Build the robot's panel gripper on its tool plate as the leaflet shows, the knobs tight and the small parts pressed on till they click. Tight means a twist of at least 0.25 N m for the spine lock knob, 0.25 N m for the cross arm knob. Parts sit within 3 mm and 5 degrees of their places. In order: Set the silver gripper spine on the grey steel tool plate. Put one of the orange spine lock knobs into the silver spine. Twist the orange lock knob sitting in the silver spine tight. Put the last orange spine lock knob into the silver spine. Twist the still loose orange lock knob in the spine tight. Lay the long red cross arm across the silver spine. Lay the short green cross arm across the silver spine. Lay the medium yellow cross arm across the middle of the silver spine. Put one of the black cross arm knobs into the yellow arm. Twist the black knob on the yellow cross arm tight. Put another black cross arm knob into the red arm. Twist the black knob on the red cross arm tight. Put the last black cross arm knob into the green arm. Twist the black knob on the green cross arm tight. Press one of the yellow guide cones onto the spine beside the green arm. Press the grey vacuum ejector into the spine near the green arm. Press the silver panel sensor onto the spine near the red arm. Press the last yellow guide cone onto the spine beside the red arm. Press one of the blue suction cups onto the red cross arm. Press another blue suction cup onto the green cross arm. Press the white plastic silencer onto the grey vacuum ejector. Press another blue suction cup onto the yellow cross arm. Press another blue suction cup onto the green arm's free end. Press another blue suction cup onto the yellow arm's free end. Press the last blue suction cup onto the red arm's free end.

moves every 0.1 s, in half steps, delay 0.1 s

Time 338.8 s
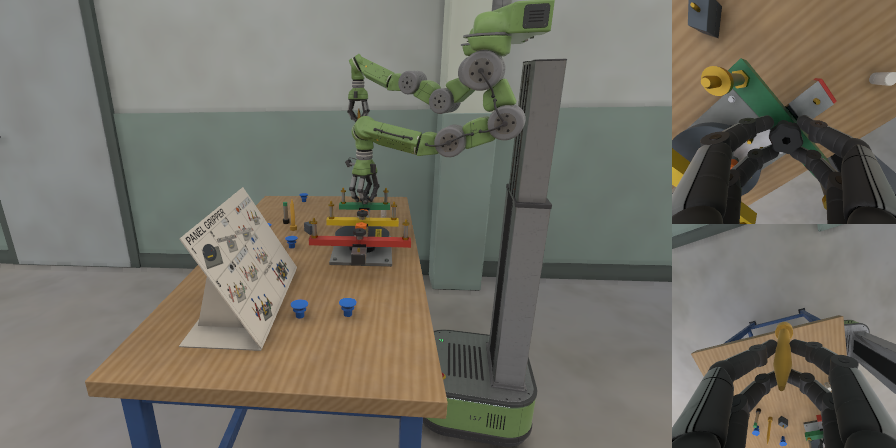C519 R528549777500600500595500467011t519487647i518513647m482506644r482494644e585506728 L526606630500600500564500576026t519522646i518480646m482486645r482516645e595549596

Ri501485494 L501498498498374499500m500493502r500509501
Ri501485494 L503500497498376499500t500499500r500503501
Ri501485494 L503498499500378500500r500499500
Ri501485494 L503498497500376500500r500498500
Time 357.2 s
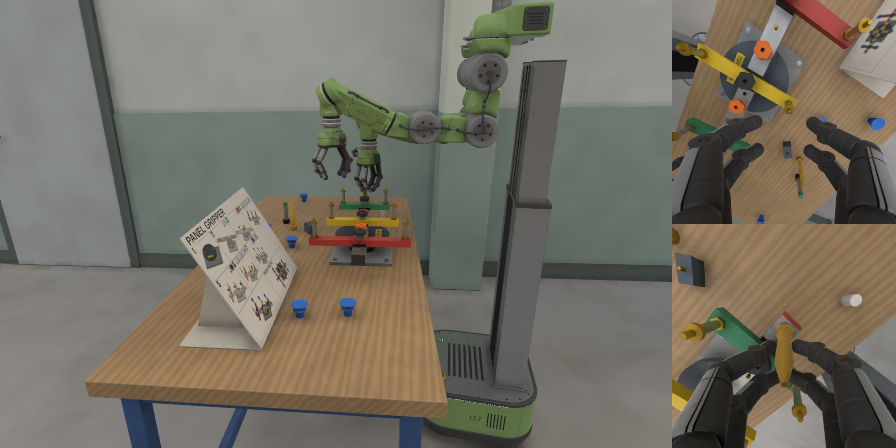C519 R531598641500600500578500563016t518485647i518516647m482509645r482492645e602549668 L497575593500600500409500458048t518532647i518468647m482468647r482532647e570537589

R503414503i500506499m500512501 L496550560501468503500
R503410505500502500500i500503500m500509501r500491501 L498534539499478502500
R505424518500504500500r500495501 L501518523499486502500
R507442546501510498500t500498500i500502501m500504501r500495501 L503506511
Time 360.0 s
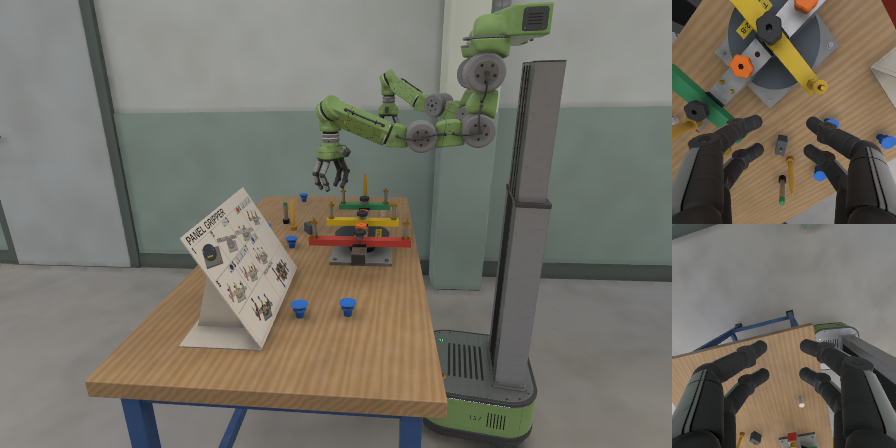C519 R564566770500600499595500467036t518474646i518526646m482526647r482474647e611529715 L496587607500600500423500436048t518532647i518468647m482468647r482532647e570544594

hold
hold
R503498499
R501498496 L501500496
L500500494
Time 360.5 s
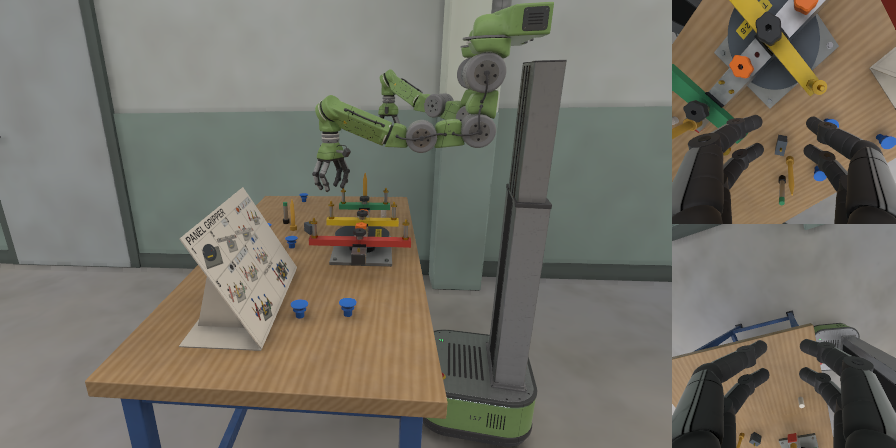C519 R564566770500600500595500468036t518474646i518526646m482526647r482474647e611529714 L496587607500600500423500436048t518532647i518468647m482468647r482532647e570544594

hold
R501498496
hold
hold
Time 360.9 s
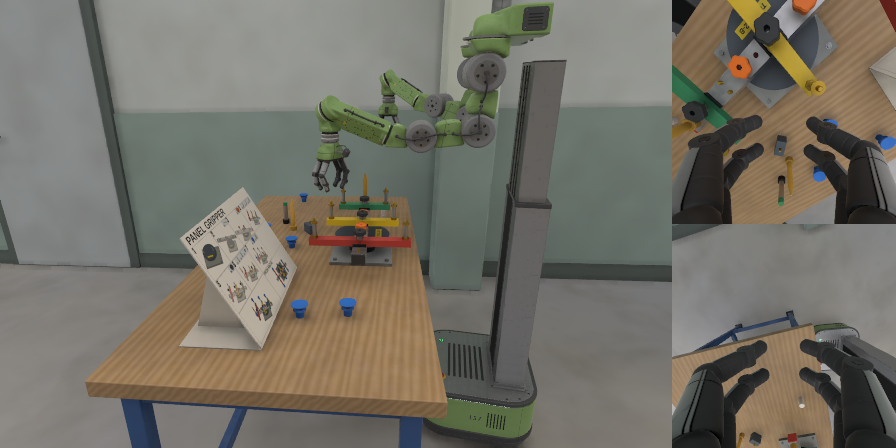C519 R564566770500600500595500468036t518474646i518526646m482526647r482474647e611529714 L496587607500600500423500436048t518532647i518468647m482468647r482532647e570544594

B504501500
B514502500
B526503500
B537503501
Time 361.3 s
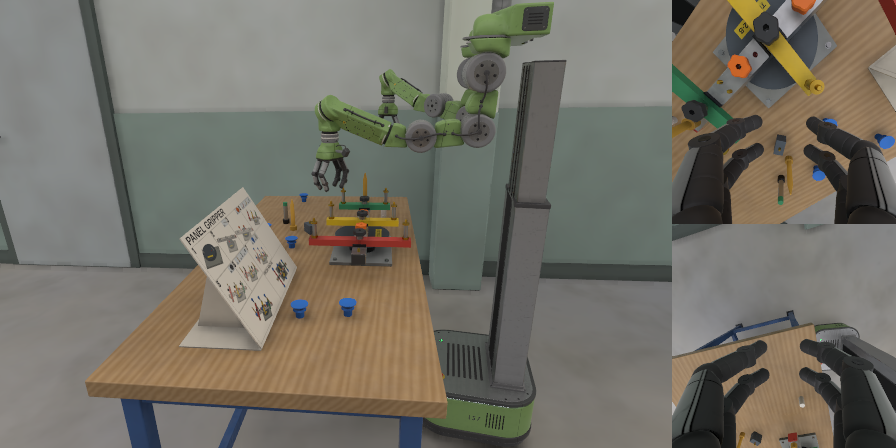C519 R563566770499600500595501467036t518474646i518526646m482526647r482474647e609529714 L495586607499600500423500436048t518532647i518468647m482468647r482532647e567544594

B542504501
B542504501
B536504500
B525502500
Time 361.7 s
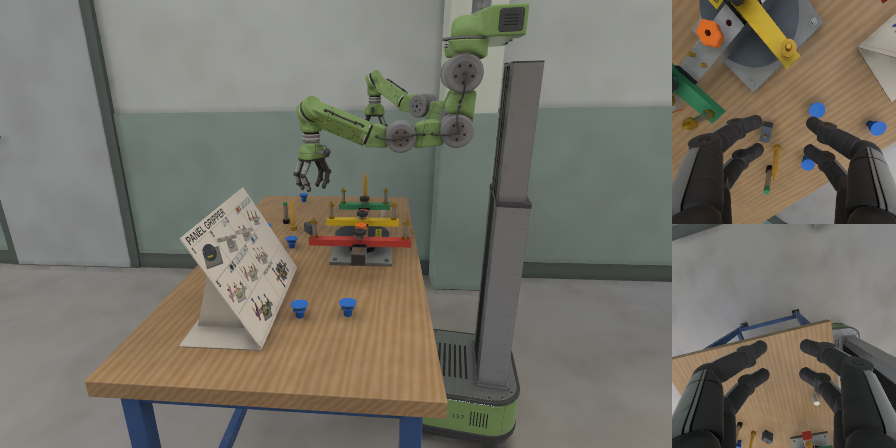C519 R545567772500600500595500468036t518474646i518526646m482526647r482474647e593529717 L477587609500600500423500436048t518532647i518468647m482468647r482532647e551544597

hold
hold
hold
hold
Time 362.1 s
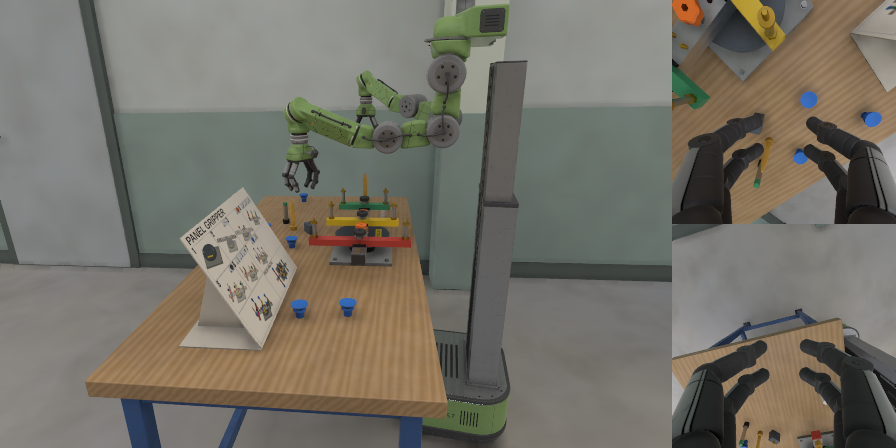C519 R538567773500600500595500468036t518474646i518526646m482526647r482474647e588529717 L471587610500600500424500436048t518532647i518468647m482468647r482532647e546545598

hold
hold
hold
hold
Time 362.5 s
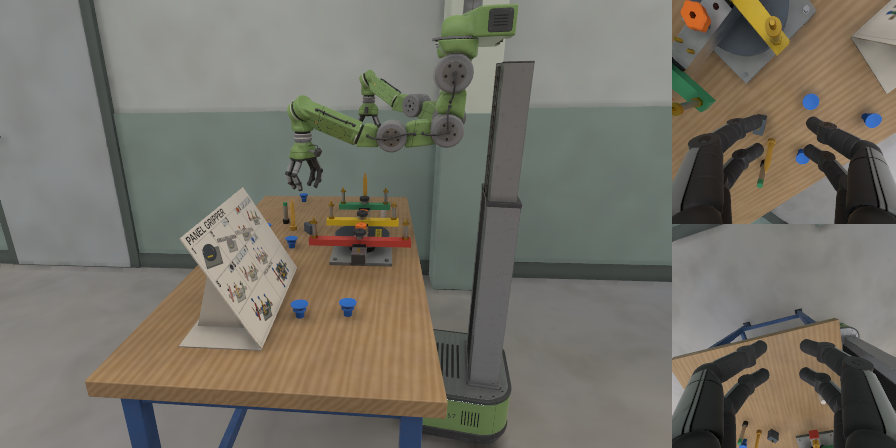C519 R539567773500600500595500468036t518474646i518526646m482526647r482474647e587529718 L471587610500600500423500436048t518532647i518468647m482468647r482532647e545544598

hold
hold
hold
L501508509500502500500
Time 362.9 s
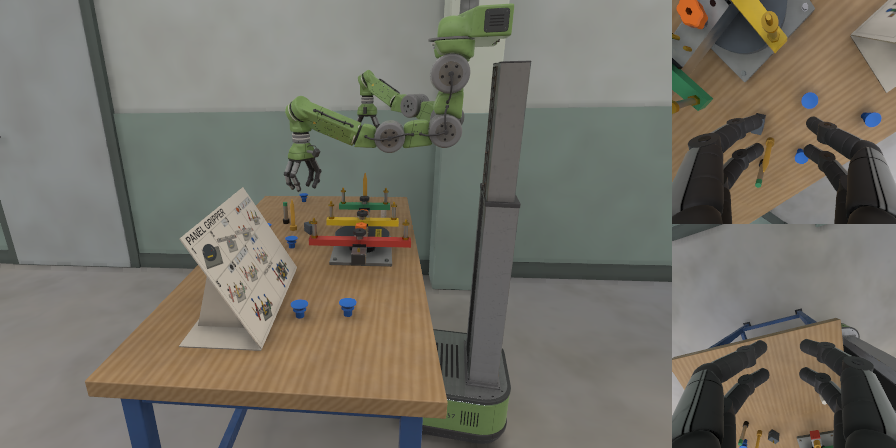C519 R540566773500600500595500468036t518474646i518526646m482526647r482474647e587529718 L472587610500600500424500436048t518532647i518468647m482468647r482532647e546544598

L500522521500506500500
L502540540500512500500
L507556559500516500500
L512572575500518500500
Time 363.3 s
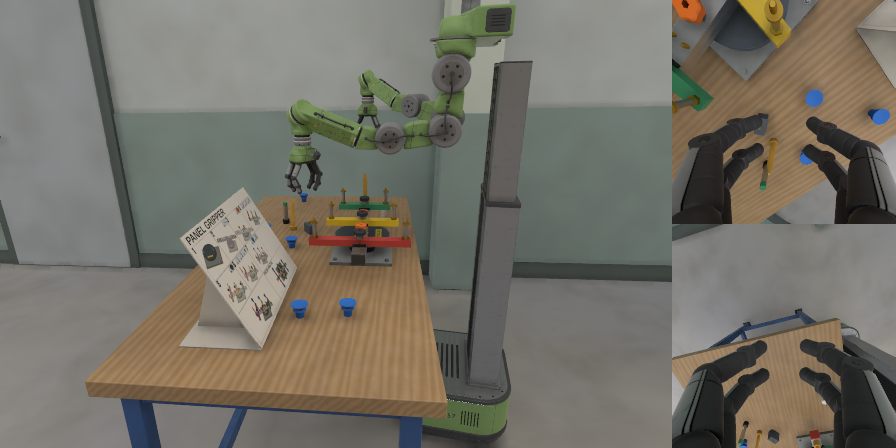C519 R539566773500600500595500468036t518474646i518526646m482526647r482474647e587529718 L472593616500600500420500440048t518532647i518468647m482468647r482532647e546548601

L514582582500518500500
L512584575501516503500
L509576559501512503500
L506560535501508503500
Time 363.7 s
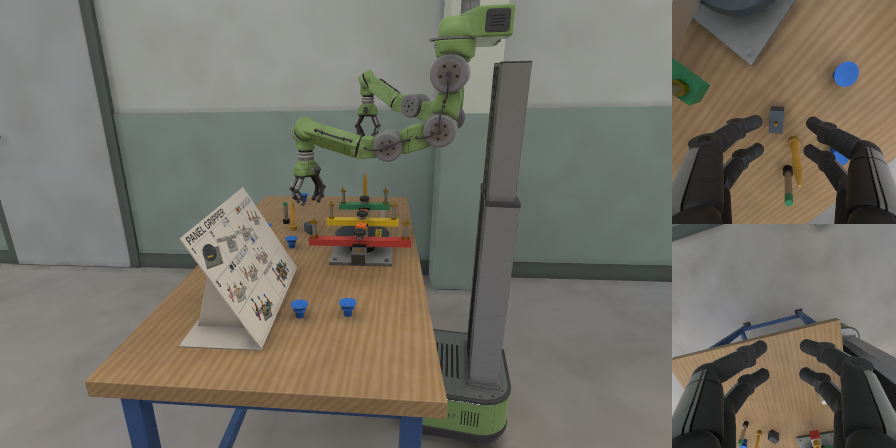C519 R539566773500600500595500468036t518474646i518526646m482526647r482474647e587529718 L474609632500600500413500450048t518532647i518468647m482468647r482532647e546555607

L503540516
L503518505
hold
L503498497502500501500
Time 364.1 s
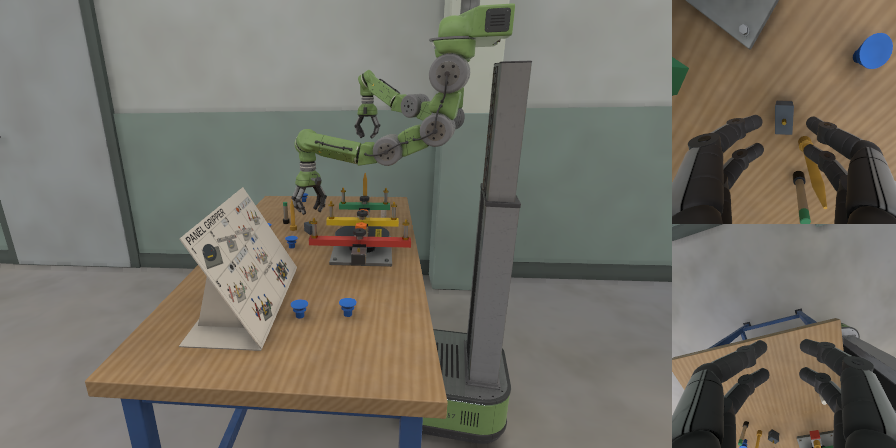C519 R539566773500600500595500468036t518474646i518526646m482526647r482474647e587529718 L474617636500600500412500452048t518532647i518468647m482468647r482532647e547557607

hold
L501502498
L500516500
L500532500
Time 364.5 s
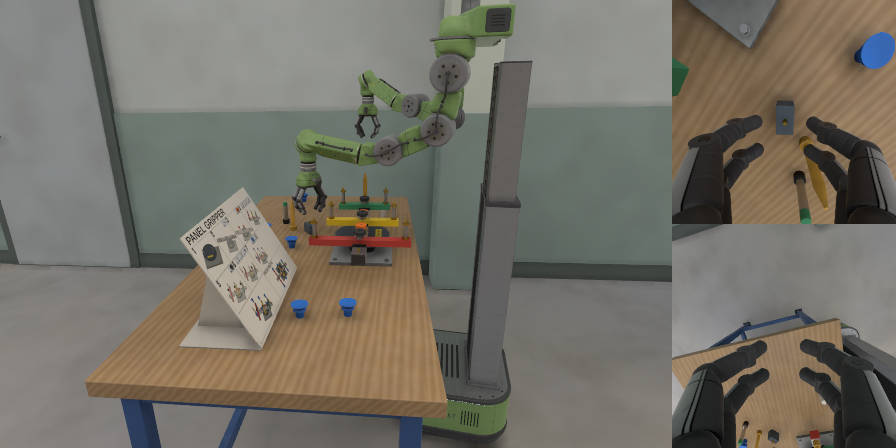C519 R539566773500600500595500468036t518474646i518526646m482526647r482474647e587529718 L475617636500600500412500452048t518532647i518468647m482468647r482532647e547557607

L501556498500502500500
L500568500
L503560499
L501538498
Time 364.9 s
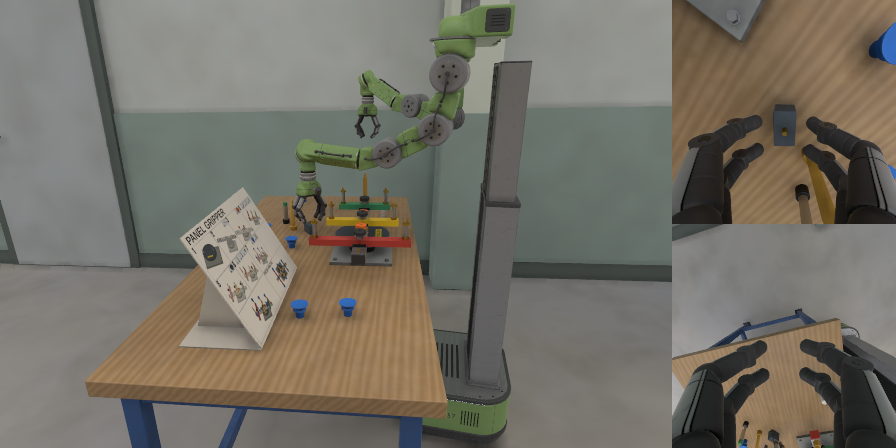C519 R539566773500600500595500468036t518474646i518526646m482526647r482474647e587529718 L474627636501600500412500453048t518532647i518468647m482468647r482532647e546560608

L503518497
L503506499502500501500
hold
hold
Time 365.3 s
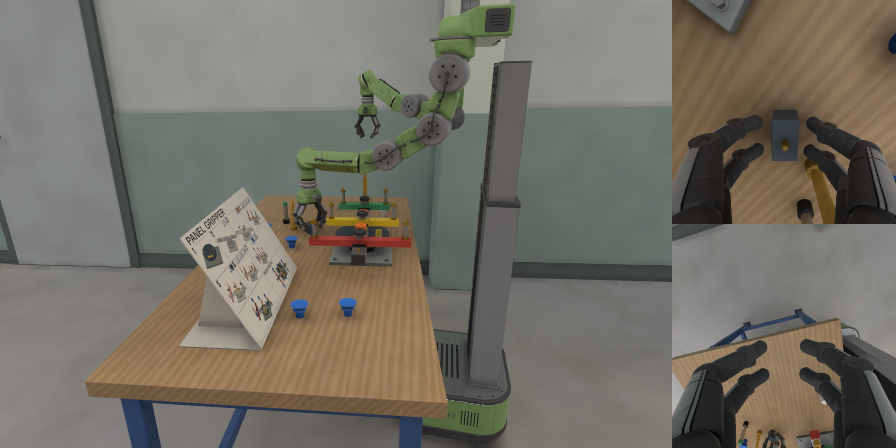C519 R539566773500600500595500468036t518474646i518526646m482526647r482474647e587529718 L474633636500600500412500453048t518532647i518468647m482468647r482532647e546561608

hold
hold
L501498496
L499498496
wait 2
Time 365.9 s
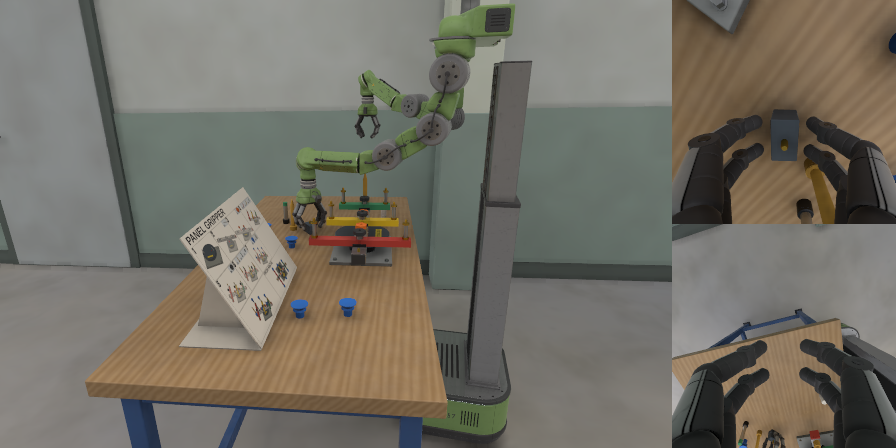C519 R539566773500600500595500468036t518474646i518526646m482526647r482474647e587529718 L474633636500600501412500453048t518532647i518468647m482468647r482532647e546561608

L503500499
hold
Lt500494500i500506500m500506500r500494500
Lt500489500i500512500m500512500r500489500
Lt500488500i500512500m500513500r500488500
Lt500497499i500505499m500505499r500495499
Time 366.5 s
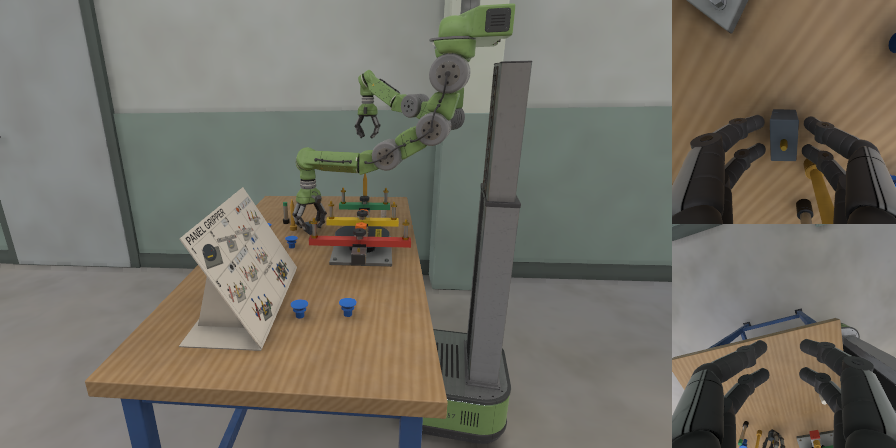C519 R539566773500600500595500468036t518474646i518526646m482526647r482474647e587529718 L474633636500600501412500453039t518527647i518472647m482473647r482528647e546561608

Lt500488496i500518494m500518494r500482494
Lt500480492i500529488m500528487r500472488
Lt500474489i500535482m500536482r500464482
Lt500474488i500535481m500536481r500464481
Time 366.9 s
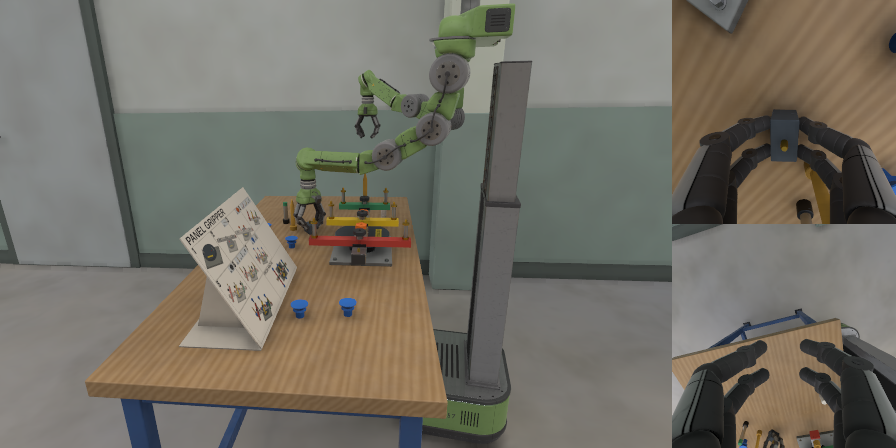C519 R539566773500600500595500468036t518474646i518526646m482526647r482474647e587529718 L474633636500600501412500453024t518521646i518480646m482480646r482521646e546561608

Lt500476489i500534483m500534482r500466483
Lt500477490i500532484m500533484r500467484
Lt500478490m500532484r500468484
L501490498i500531485m500531485r500469485
L501478498t500479491i500530486r500470486
L504454501
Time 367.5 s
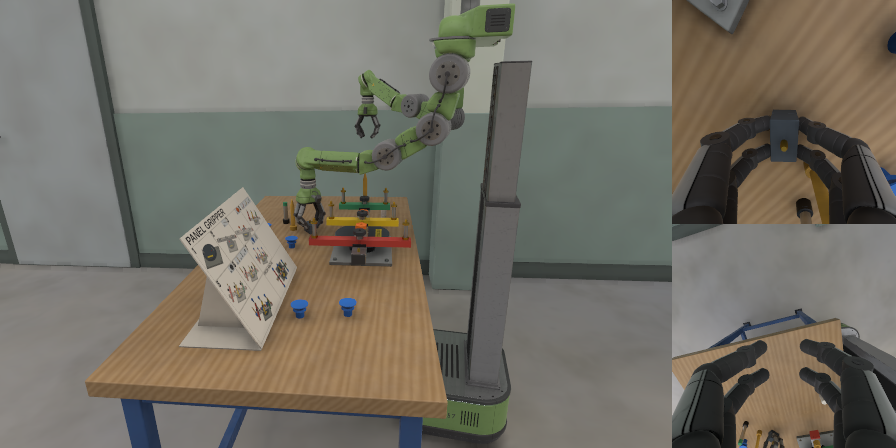C519 R539566773500600500595500468036t518474646i518526646m482526647r482474647e587529718 L474632636500600501412500453024t518520646i518480646m482480646r482520646e546561608

L511426505497498501500m500530486
L526408519498494499500
L545400537500488500500
L561402553501484498500
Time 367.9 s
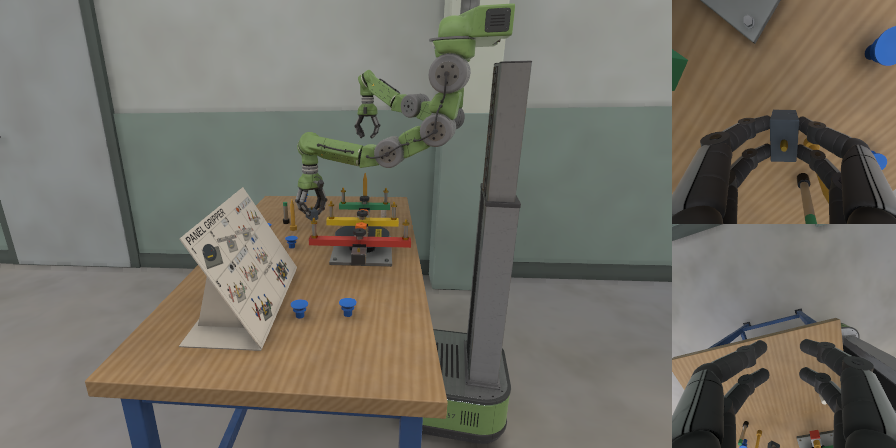C519 R539566773500600500595500468036t518474646i518526646m482526647r482474647e587529718 L478614640499600500414499449024t518520646i518480646m482480646r482520646e550558608

L573408563501482498500
L577414568499480497500
L580420571499478497500
L580422571499478497500
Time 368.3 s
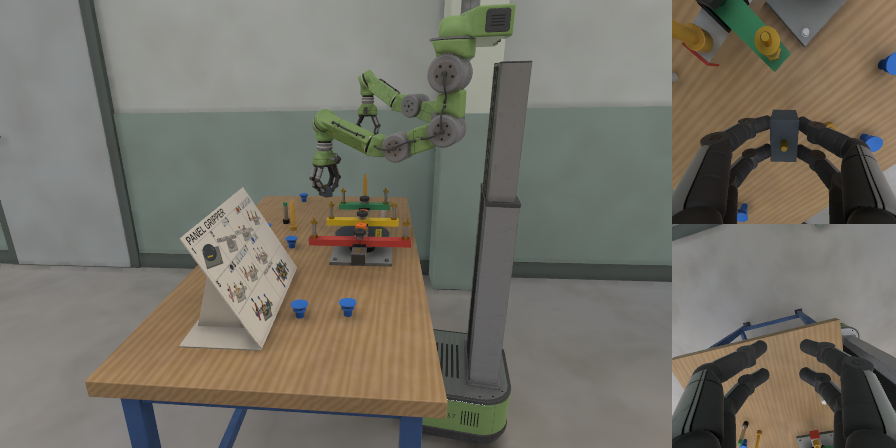C519 R539566773500600500595500468036t518474646i518526646m482526647r482474647e587529718 L493596654499600500422499438024t518520646i518480646m482480646r482520646e556554612

L580422573501476498500
L577424570501476498500
L570432564501476498500
L555446551501480498500
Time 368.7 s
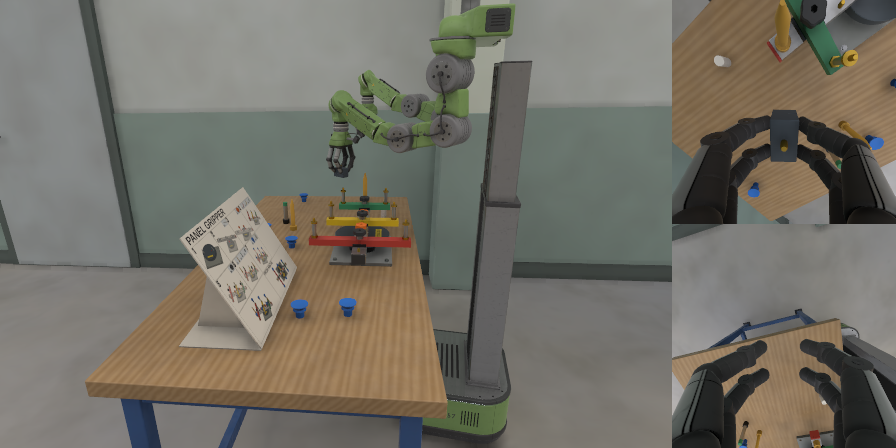C519 R539566773500600500595500468036t518474646i518526646m482526647r482474647e587529718 L507583667499600500432499427024t518520646i518480646m482480646r482520646e560549616

L538464533501486498500
L520480517
L509492505501498498500
L503496499
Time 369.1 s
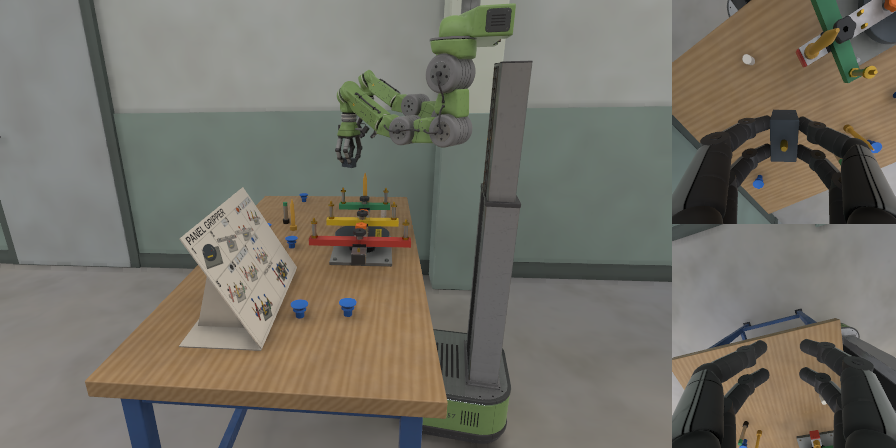C519 R539566773500600500595500468036t518474646i518526646m482526647r482474647e587529718 L513577673499600500438499421024t518520646i518480646m482480646r482520646e562543620

L501498496501500498500
hold
hold
B500500503
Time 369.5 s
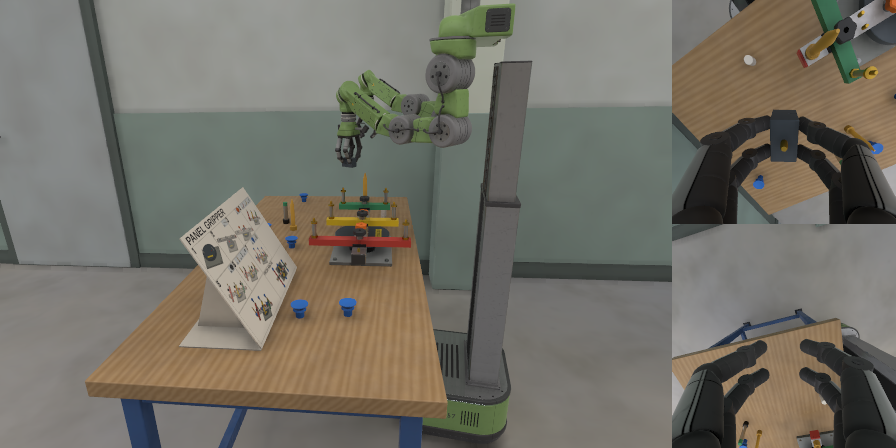C519 R539566773500600500595500468036t518474646i518526646m482526647r482474647e587529718 L513577673500600500438500421024t518520646i518480646m482480646r482520646e562542620

B500499511
B500498523
B500498535
L501498496 B500497547
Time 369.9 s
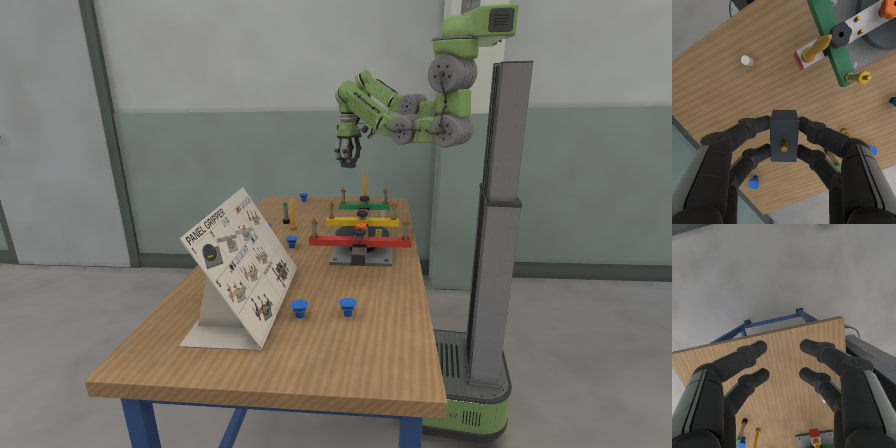C519 R534566770500600500596500472036t518474646i518526646m482526647r482474647e585529717 L512577669500600500442500419024t518520646i518480646m482480646r482520646e563542619

B500496557
B500495567
B500495573
B499495578
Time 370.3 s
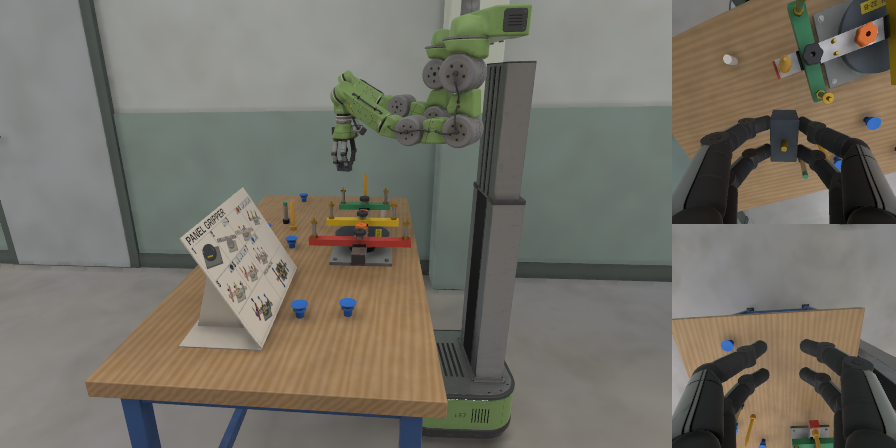C519 R512566755500600500599500489036t518474646i518526646m482526647r482474647e572529712 L508577652500600500456500410024t518520646i518480646m482480646r482520646e566542611

B499495581
B499495583
B500495581
B500495578
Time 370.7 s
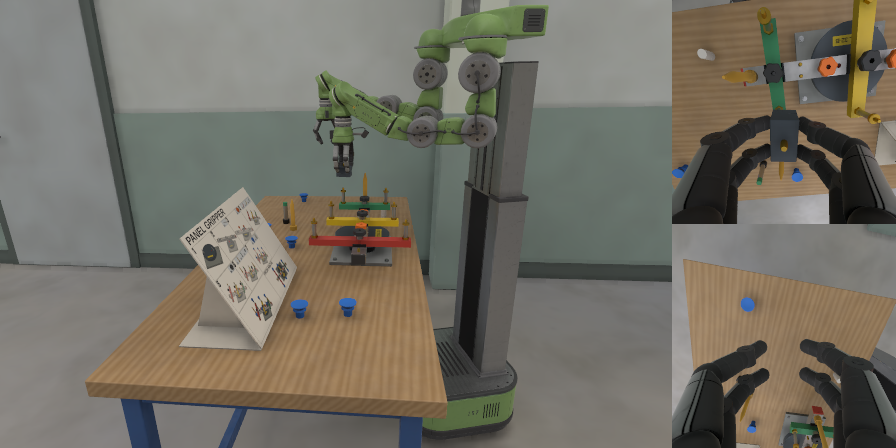C519 R488566729500600500599500512036t518474646i518526646m482526647r482474647e557529701 L508577627500600500478500402024t518520646i518480646m482480646r482520646e573542601

B500495574
B499495567
B499496558
B500497548
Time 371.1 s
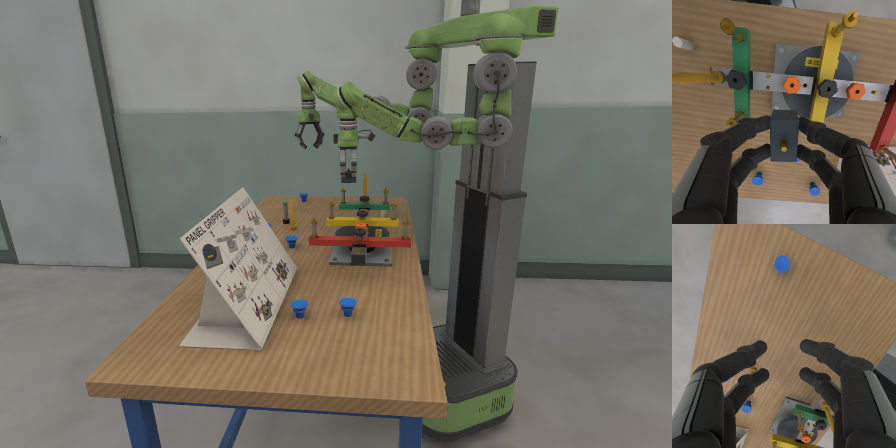C519 R472566702500600500595500532036t518474646i518526646m482526647r482474647e544529688 L512577606500600500498500400024t518520646i518480646m482480646r482520646e582542594

B500497537
B500498524
B500499512
hold
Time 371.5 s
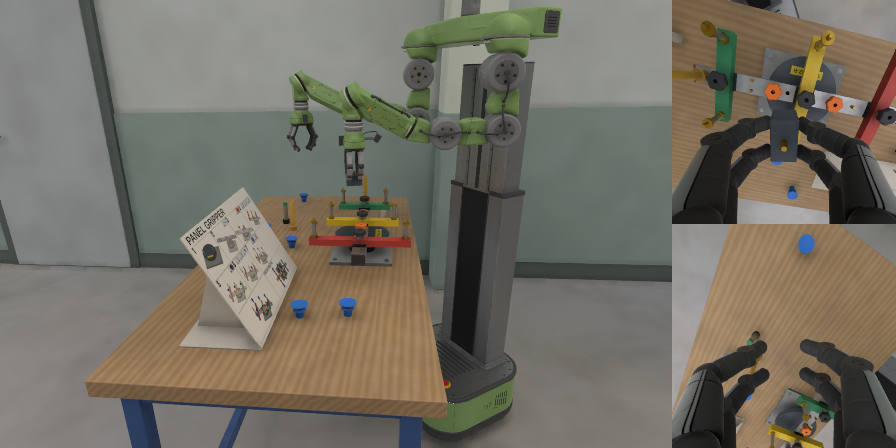C519 R466566688500600500591500541036t518474646i518526646m482526647r482474647e539529680 L515577597500600500508500400024t518520646i518480646m482480646r482520646e587542591

hold
hold
hold
hold
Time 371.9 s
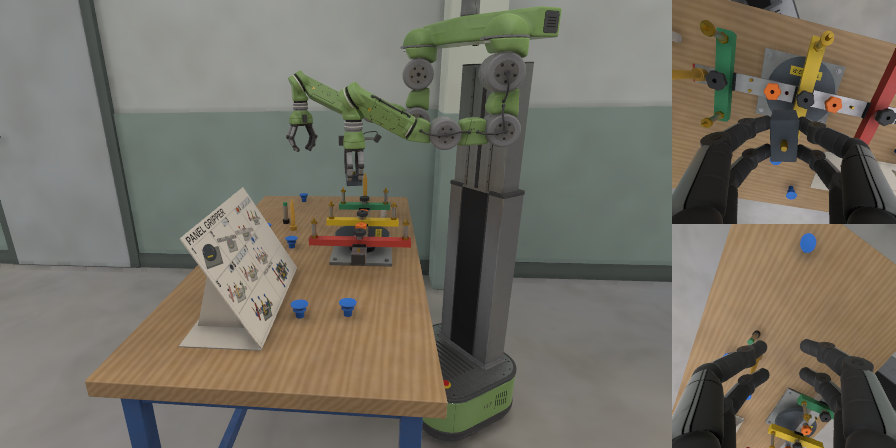C519 R466566688500600500591500541036t518474646i518526646m482526647r482474647e539529680 L515577597500600500508500400024t518520646i518480646m482480646r482520646e587542591

L510508509500504500500
L516520524500508500500e512512508
L526542550500516500500e527520515
L537558570500522500500e538526520
L541570578500522500500
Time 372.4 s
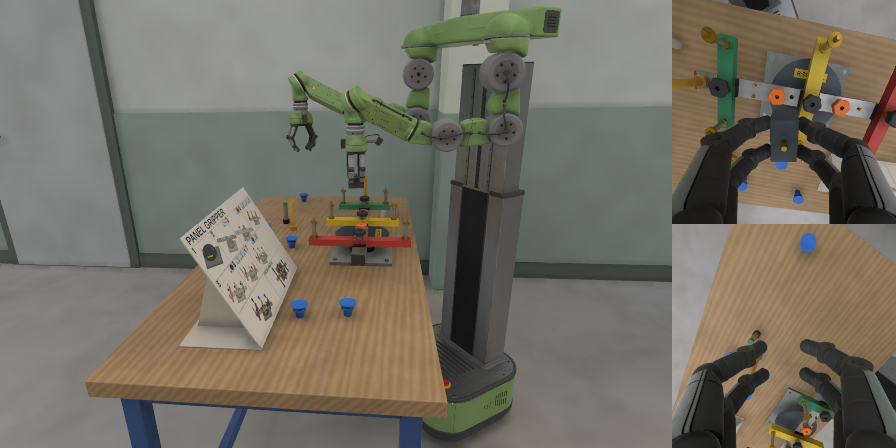C519 R466566688500600500591500541036t518474646i518526646m482526647r482474647e539529680 L518583604500600500500500400024t518520646i518480646m482480646r482520646e592546594

L537572570502516501500
L526568546502510501500
L516562524502506501500
L508546509
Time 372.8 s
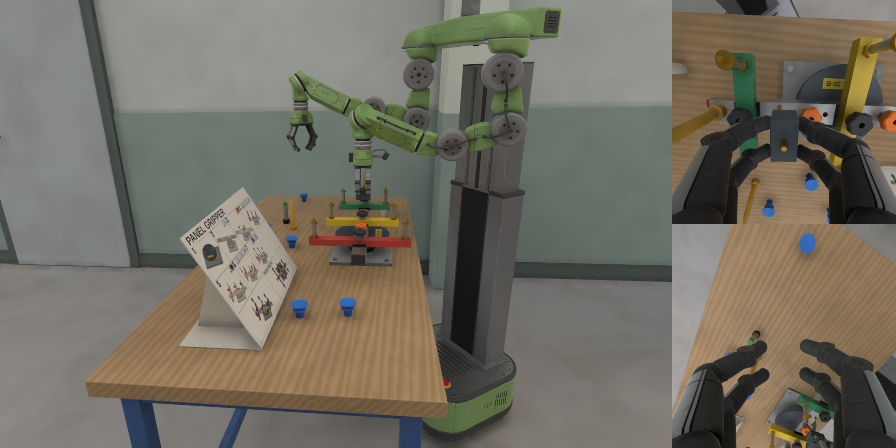C519 R466566688500600500591500541036t518474646i518526646m482526647r482474647e539529680 L524597616500600500489500401024t518520646i518480646m482480646r482520646e597555596

L504528501
L503510499
hold
hold
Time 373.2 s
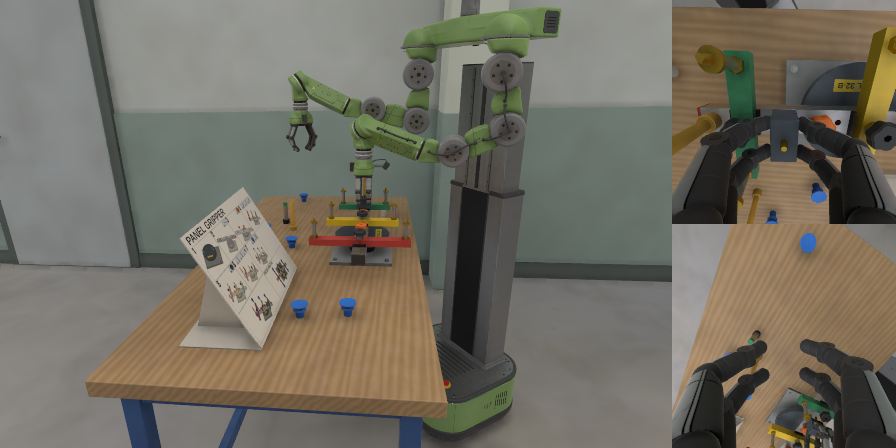C519 R466566688500600500591500541036t518474646i518526646m482526647r482474647e539529680 L525603617500600500489500401024t518520646i518480646m482480646r482520646e597557596

hold
hold
L503502499
L503506499499500502500
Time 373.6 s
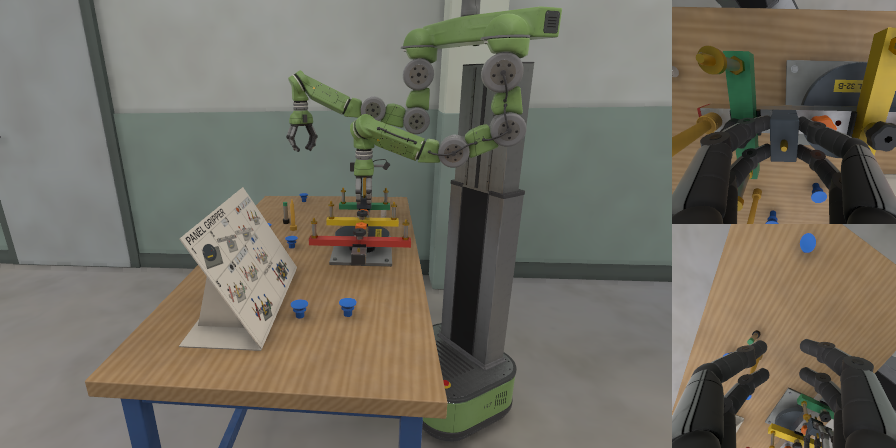C519 R466566688500600500591500541036t518474646i518526646m482526647r482474647e539529680 L525603617500600500489500401024t518520646i518480646m482480646r482520646e597557596

L503510499
L503510499
L503510499
L503510499
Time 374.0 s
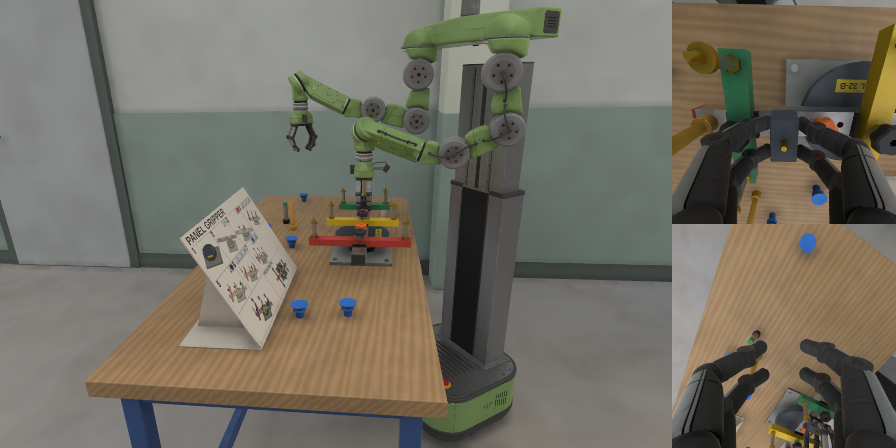C519 R466566688500600500591500541036t518474646i518526646m482526647r482474647e539529680 L525606617500600500489500401024t518520646i518480646m482480646r482520646e598559596

L503510499
L504510499
L504512499
L503510499
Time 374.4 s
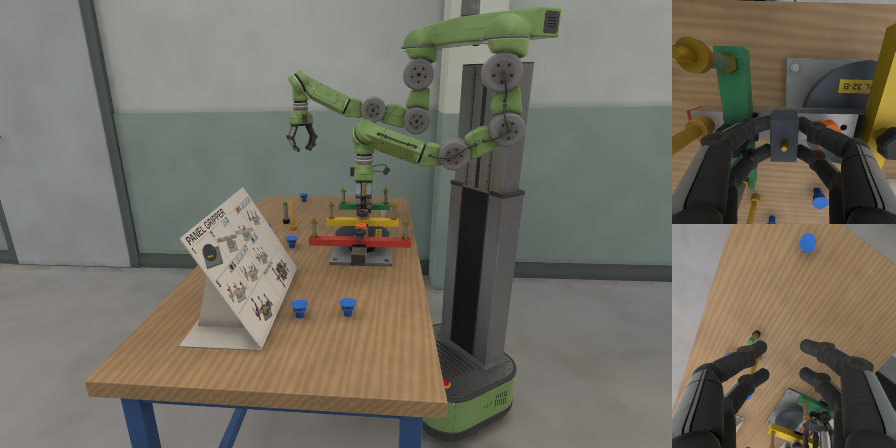C519 R466566688500600500591500541036t518474646i518526646m482526647r482474647e539529680 L525608617499600500489500401024t518520646i518480646m482480646r482520646e598560596

L504512499
L504514499
L504518499
L504520499
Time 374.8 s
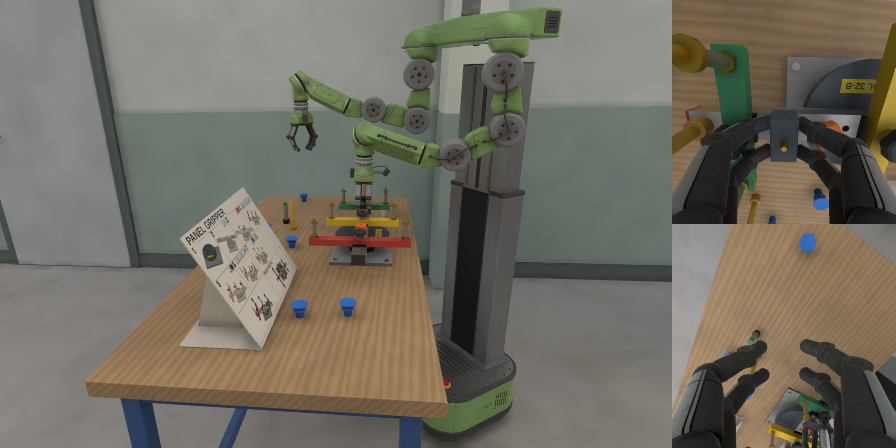C519 R466566688500600500591500541036t518474646i518526646m482526647r482474647e539529680 L524608617499600502489501401023t518520646i518480646m482480646r482520646e598560596

L504520499496500499500
hold
hold
R495510494500496500500 L503510499t500488496i500519493m500519493r500482493
R490522484500492500500 L503500499t500498499i500503499m500503499r500497499
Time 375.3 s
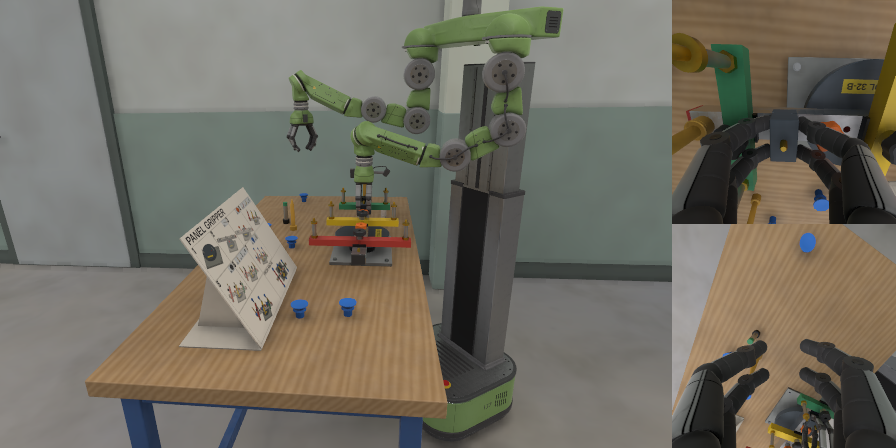C519 R466566688500600500591500541036t518474646i518526646m482526647r482474647e538529680 L524609617499600502489502401023t518520646i518480646m482480646r482520646e598560595

R482542469500484500500 L503498499t500501500i500499500m500499500r500501500
R474560456500476500500 L503496499t500502500i500499500m500499500r500502500
R469580444502470501500e479538479 L503484499t500502500i500498500m500498500r500502500
R466592435501470503500e481538475 L502470501t500503500i500498499m500498499r500502500
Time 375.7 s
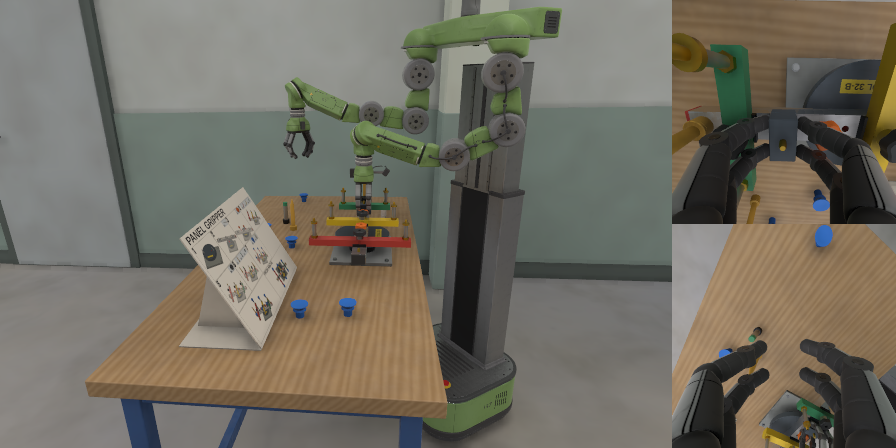C519 R462575682501600500586500550036t518474646i518526646m482526647r482474647e536534678 L524608617500600501489501401027t518521646i518478647m482478647r482521646e598560596

R465600432499470502500e475542473 L503448499t500502500m500499499r500502500
R464600434499472502500 L507438490i500499499m500499499r500502500e494464498
R468592442499476504500 L513434466500504500500t500507500i500493500m500492500r500508500e504460489
R477580453499482504500 L520440437500508500500t500510501i500490501m500490501r500510501
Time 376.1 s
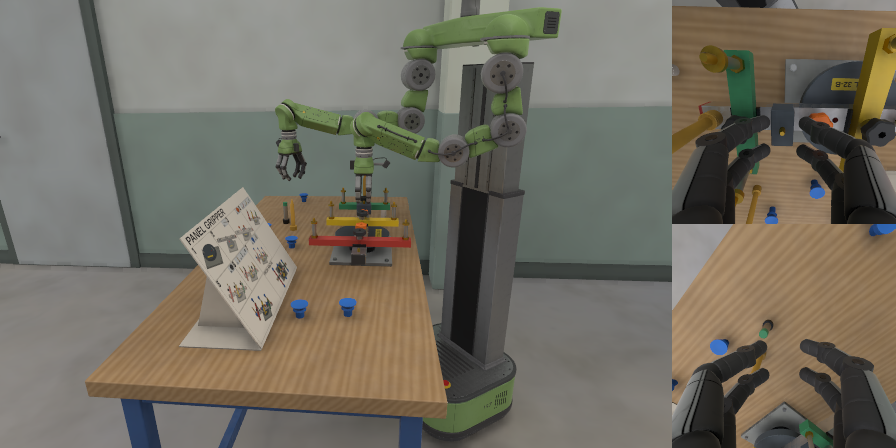C519 R454595669502600501574498567036t518474646i518526646m482526647r482474647e530542672 L524599616499600500489500401031t518524646i518476646m482476646r482523646e597556596

R488562471499488504500 L527450408498512499500
R497540484 L531456386498516499500m500495500
R502518494499498504500 L534464377499518497500
L536472373499518497500r500501500e522484469
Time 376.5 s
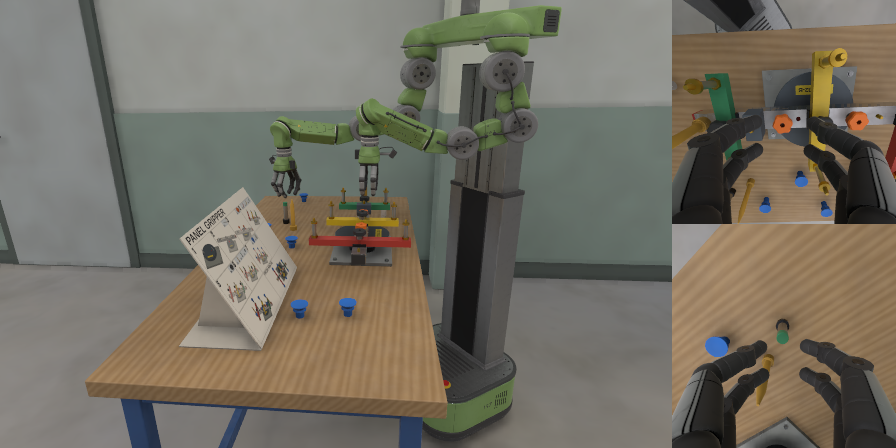C519 R451608663501600500567499574036t518474646i518526646m482526647r482474647e527546670 L529589599499600500481500402050t518533647i518467647m482467647r482533647e603549590

R502498501 L536478373499518497500r500501500e515494471
L534480370498518499500e511496472
L532482370498518499500e506492473
Re498500499 L534486370498520499500e503488471
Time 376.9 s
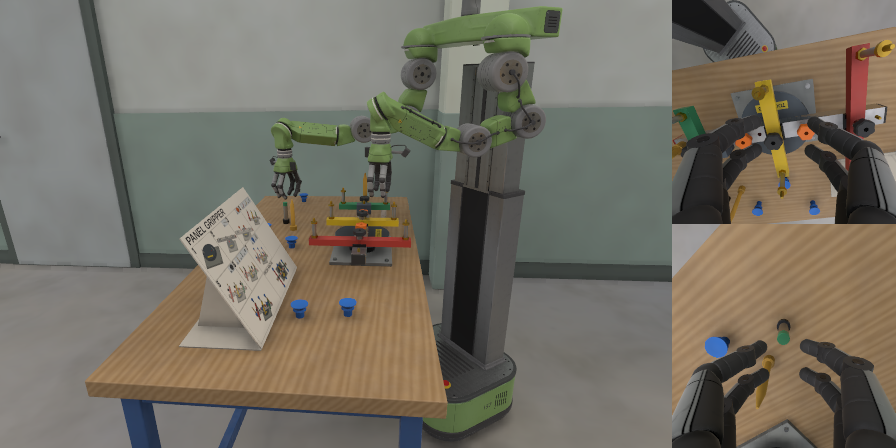C519 R451609662500600500567500574036t518474646i518526646m482526647r482474647e527547670 L535583574499600500469500405051t518533647i518467647m482466646r482533647e608547585

Re498502499 L536484371498522499500e497486470
Re498504499 L538484372498524499500e492486466
Re498504499 L538482373498526499500e487486460
L538480373498532499500
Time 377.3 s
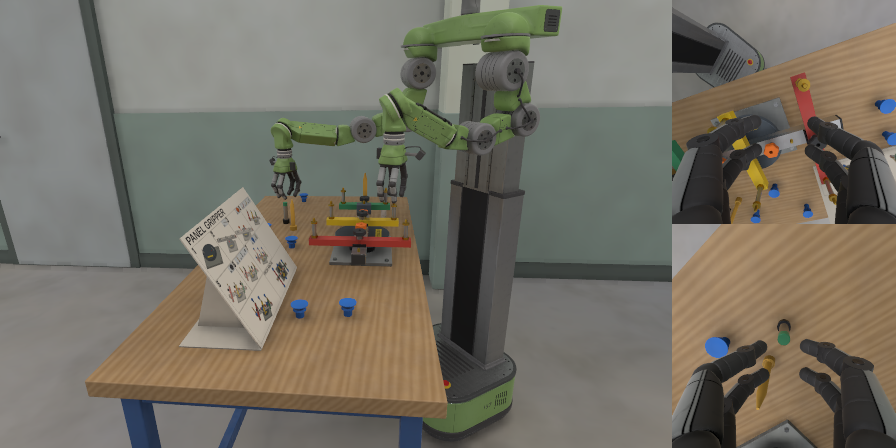C519 R450609662500600500567500574036t518474646i518526646m482526647r482474647e528547670 L542580547499600501455501411051t518533647i518467647m482466646r482534647e608544578

L540474372497536501500e482480450
L543472375497538501500
L545468376497538501500
L546464380496536499500
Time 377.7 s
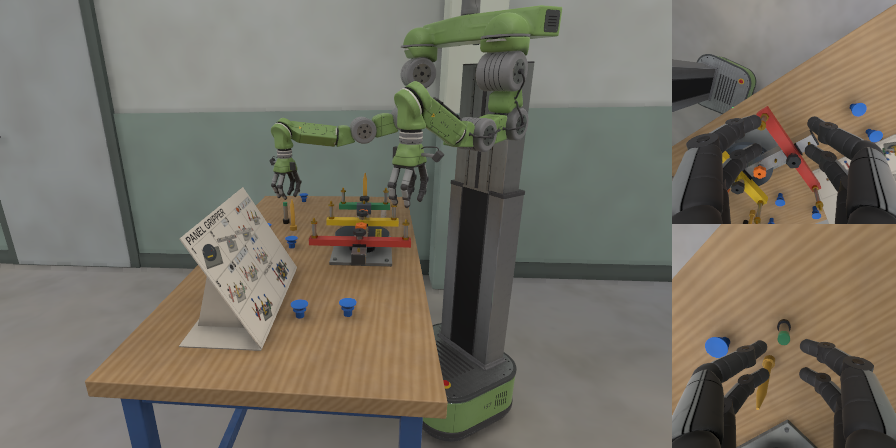C519 R450609662500600500567500574036t518474646i518526646m482526647r482474647e528548670 L550575519499600501432501426051t518533647i518467647m482466646r482534647e604538566

L544462392496534499500
L539464409497528501500
L529474436497520501500
L519482460497514501500
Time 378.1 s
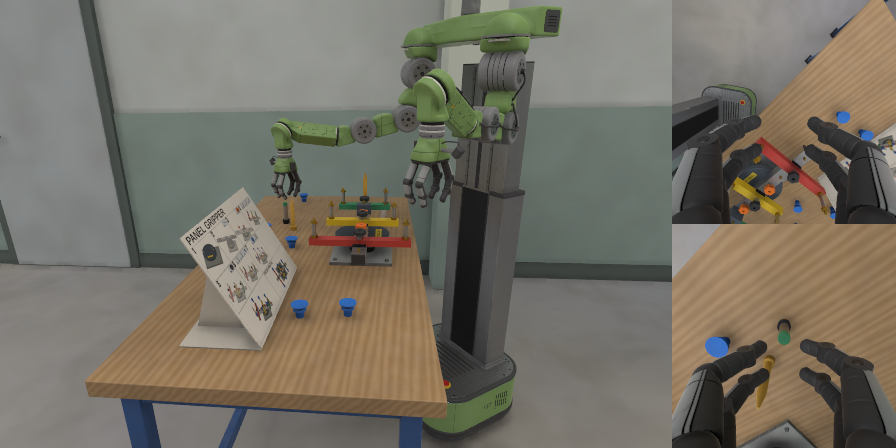C519 R451609662500600500567500574036t518474646i518526646m482526647r482474647e528548670 L557569500500600501419500442051t518533647i518467647m482466646r482534647e603531557

L509490484
L506494495498502499500
L504498501
hold
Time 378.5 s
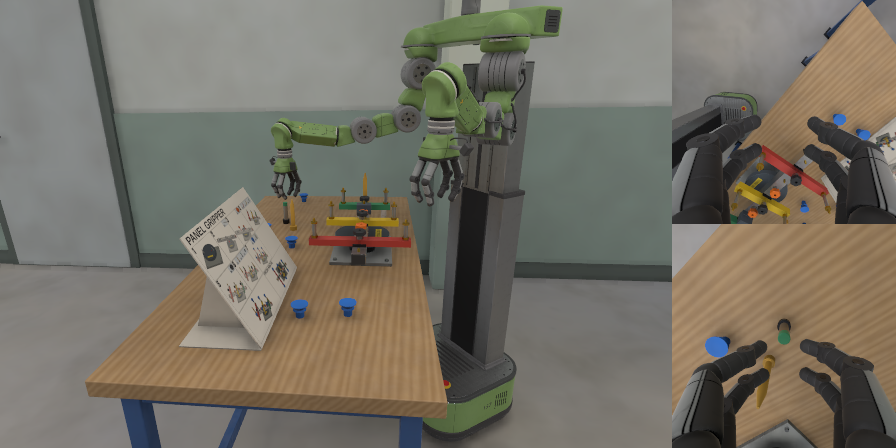C519 R451609662500600500567500574036t518474646i518526646m482526647r482474647e528548670 L560566495499600501415500447051t518533647i518467647m482466646r482534647e603528554

hold
hold
hold
L503500503
hold
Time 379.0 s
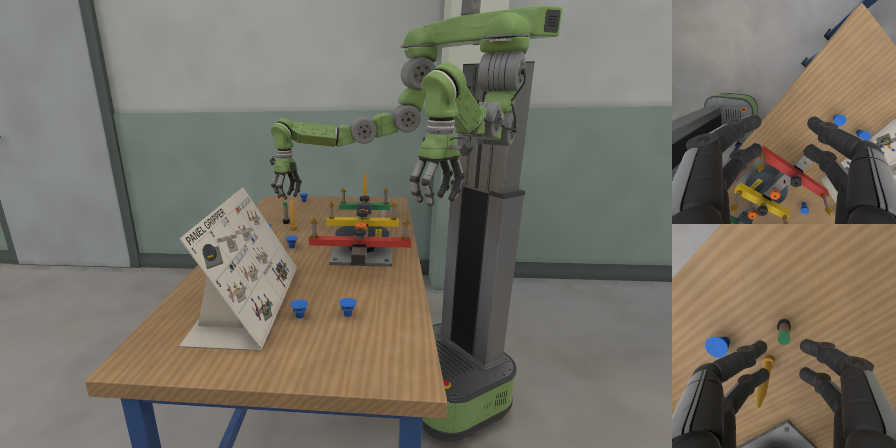C519 R451609662500600500567500574036t518474646i518526646m482526647r482474647e528548670 L560567495500600500415500447051t518533647i518467647m482466646r482534647e603528554

hold
hold
R504508499
R504522499
R504540499
